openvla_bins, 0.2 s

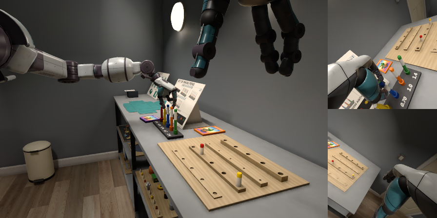R 115 -66 307, 2 97 23, 93 -10 35, 119, tips 21 -14 152, 30 130 154, 6 130 155. L 26 -19 1216, 6 97 24, -98 0 22, 16, tips 21 -33 153, 23 -84 155, 9 -54 93. Base. Camera 415, -2 -97 -23

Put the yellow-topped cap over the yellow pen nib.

128 128 128 128 128 128 255 128 128 128 128 128 128 128 128 128 128 122 126 128 128 128 34 128 128 128 128 128 128 128 128 128 128 128 128
